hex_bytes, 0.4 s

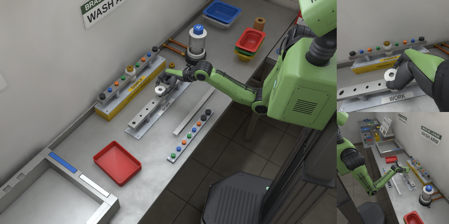R -19 1076 979, -58 74 -34, -51 0 86, 26, tips 15 18 124, 15 74 125, 6 45 63, -10 43 56. Base. Camera 1183, 1 79 62, 100 -1 0

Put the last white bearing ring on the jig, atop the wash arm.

7578028C2800800800E41800800800800800800800800800800800800800800800
